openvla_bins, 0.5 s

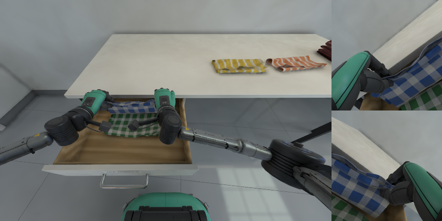R -26 -41 496, -6 5 100, -10 -99 4, 0, tips 16 38 125, 22 52 126, 2 52 126, -13 47 121, -27 49 109. L -244 -36 497, 5 5 100, -8 100 -5, 0, tips 15 -38 126, 22 -51 126, 4 -53 126, -13 -47 122, -28 -49 110. Base. Head 0 35. Camera 1151, 0 -61 -79

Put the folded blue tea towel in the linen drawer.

128 148 142 117 129 127 0 128 128 128 128 128 128 128 128 128 128 128 128 128 128 128 128 148 142 117 127 129 0 128 128 128 128 128 128 128 128 128 128 128 128 128 128 128 128 128 128 128 128
